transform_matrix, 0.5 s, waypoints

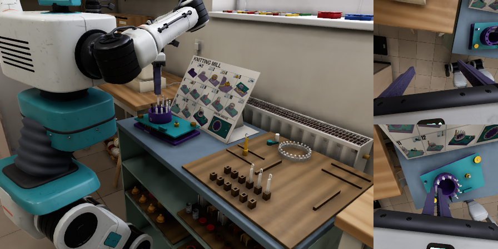R 473 42 876, 0 0 -100, -59 -81 0, 7. L 399 324 1007, 0 0 -100, 0 -100 0, 128. Base. Camera -358 -750 1236, 73 55 -41, 61 -79 1
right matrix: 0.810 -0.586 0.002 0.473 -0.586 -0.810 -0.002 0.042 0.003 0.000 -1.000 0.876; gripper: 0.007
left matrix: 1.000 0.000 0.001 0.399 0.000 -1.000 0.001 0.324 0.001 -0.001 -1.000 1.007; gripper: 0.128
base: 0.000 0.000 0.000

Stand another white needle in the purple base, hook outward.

right matrix: 0.811 -0.585 0.005 0.473 -0.585 -0.811 -0.001 0.042 0.004 -0.002 -1.000 0.870; gripper: 0.000
left matrix: 1.000 0.001 0.001 0.399 0.001 -1.000 0.000 0.324 0.001 0.000 -1.000 1.007
